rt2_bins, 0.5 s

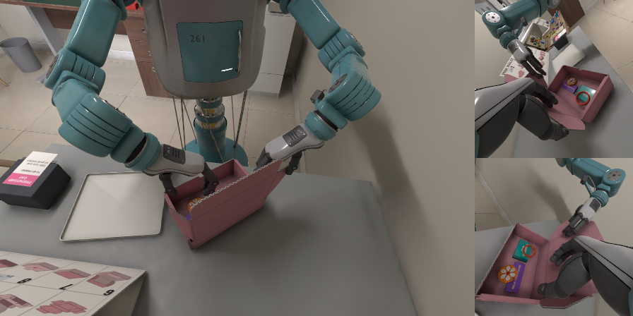R 593 -130 920, 7 -1 -100, 6 100 0, 52, tips 15 13 124, 21 80 126, 4 80 126. L 593 72 920, 7 1 -100, -7 100 1, 48, tips 14 -16 124, 21 -77 125, 5 -81 126. Base. Camera 854 -110 1333, -61 19 -77, 24 97 5

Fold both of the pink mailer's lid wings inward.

0 135 101 134 126 96 169 118 128 128 128 128 128 128 128 128 128 128 128 128 128 128 129 127 128 131 128 128 126 128 127 127 128 128 128 128
